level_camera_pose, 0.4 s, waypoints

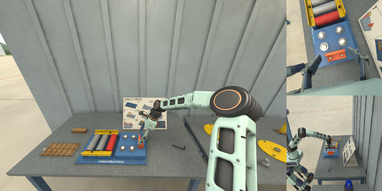R -20 553 512, -44 90 0, 2 0 100, 104. Base. Camera 663, 0 41 91, 100 0 0
R495638378456590500502500600104 B500500500

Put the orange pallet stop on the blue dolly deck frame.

R497621368456590500502501600104
